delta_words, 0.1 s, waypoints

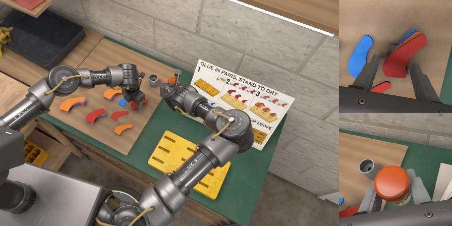R 21 957 625, -3 64 76, 100 0 4, 39. L -159 1076 587, 0 100 0, 75 0 -67, 52. Base. Camera 1116, 1 90 44, 100 -1 0

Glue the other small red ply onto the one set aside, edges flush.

R up 1 close 10 L right 1 up 1 B500500500
